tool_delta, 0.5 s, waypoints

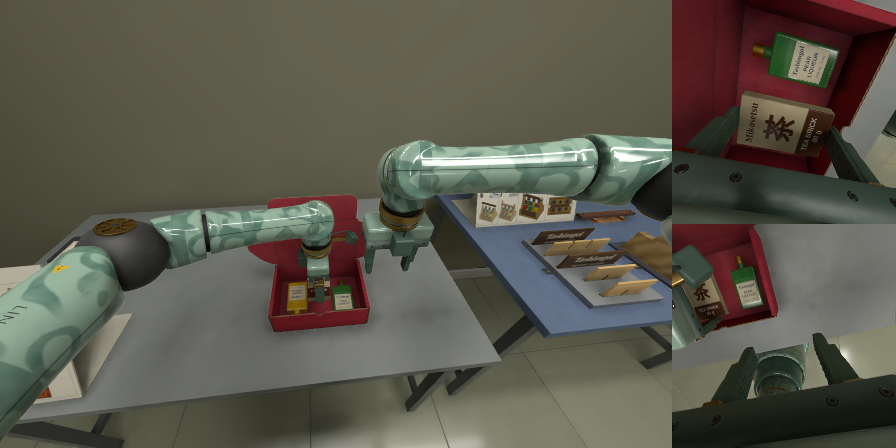R 103 358 293, -1 100 1, 100 1 9, 65. L -44 499 355, -1 100 0, 10 0 -100, 95. Base. Camera 602, 0 65 76, 100 0 0

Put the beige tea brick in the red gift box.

R500500500 L501499570500500500494 B500500500
